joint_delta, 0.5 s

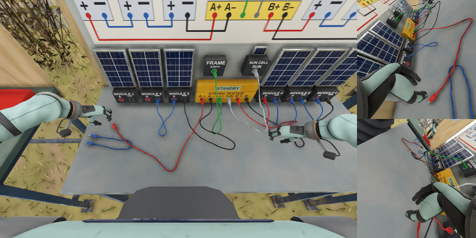R joints -1 83 -24 102 124 -48 -61, 350 -410 86, 13 -6 -99, 42 91 0, 26, tips 13 20 105, 18 58 105, 3 59 106. L joints 21 77 -36 110 96 -47 -16, 416 310 127, 12 4 -99, -59 81 -4, 26, tips 13 -20 104, 18 -59 105, 4 -59 105. Torso joints 390. Base. Head 0 54. Camera 72 0 632, 57 0 -82, 0 -100 0

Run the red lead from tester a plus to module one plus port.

R500500500500500500500499t500501500i501500500m501500500 L522399470364504500400501t500500500i501500500m500500500
